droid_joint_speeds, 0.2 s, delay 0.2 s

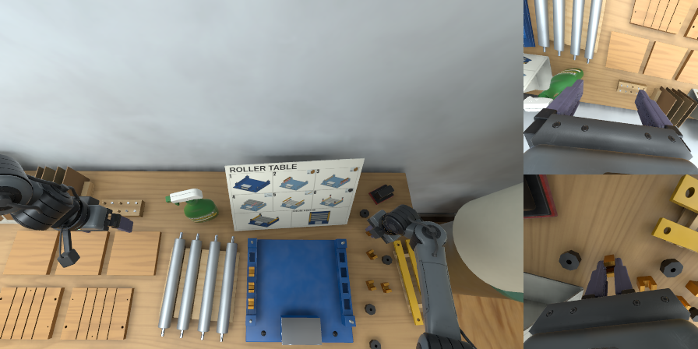R joints -3 18 12 72 -47 -65 -91, 363 -401 27, 0 0 -100, -83 -56 0, 17. L joints 39 77 -53 122 -84 -16 131, 329 390 312, 0 0 -100, 0 100 0, 94. Torso joints 707. Base. Head 0 69. Camera 216 0 964, 36 0 -93, 0 -100 0

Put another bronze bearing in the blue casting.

[0.01, -0.36, 0.61, 0.56, -0.84, -0.64, 0.33, 0.91, 0.00, 0.00, 0.00, 0.00, 0.00, 0.00, 0.00, 0.00, 0.000, 0.000, 0.000, 0.00, 0.00, 0.00]
